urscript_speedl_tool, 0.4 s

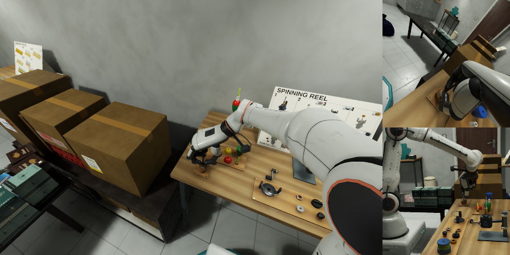R 49 561 404, -3 100 -4, -100 -3 9, 0, tips 25 51 155, 26 81 157, 9 62 96, -14 59 85, -30 57 77. Camera 607, 0 66 75, 100 0 0

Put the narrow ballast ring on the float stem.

speedl(in_tool([0.000, -0.002, 0.004, 0.00, 0.00, 0.00]), a=5)
rq_move(254)
set_thumb([-0.001, 0.000, 0.001])
set_index([-0.002, 0.002, 0.000])
set_middle([-0.002, 0.000, 0.000])
set_ring([0.000, 0.000, 0.000])
set_little([0.001, 0.000, -0.001])
